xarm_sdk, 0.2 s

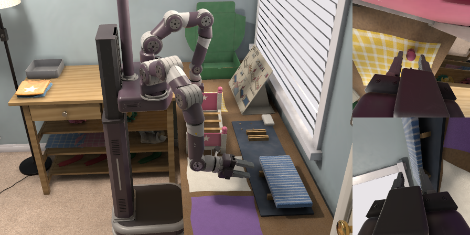R 431 -514 860, 97 -4 -25, -25 2 -97, 43. L 295 217 794, -1 0 -100, -100 8 1, 44. Base. Camera 50 -1794 1876, 6 86 -50, 100 -8 -2
right.set_servo_cartesian([431.3, -514.2, 860.4, -104.5, 0.3, -92.4])
right.set_gripper_position(385)
left.set_servo_cartesian([295.1, 216.8, 793.8, 179.4, -0.2, -94.5])
left.set_gripper_position(398)
base.move(0.0, 0.0, 0.0)

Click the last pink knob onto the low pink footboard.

right.set_servo_cartesian([431.1, -514.3, 860.4, -104.4, 0.3, -92.3])
left.set_servo_cartesian([294.7, 217.0, 783.3, 179.6, -0.3, -94.5])
left.set_gripper_position(489)
base.move(-0.1, 0.0, 0.0)
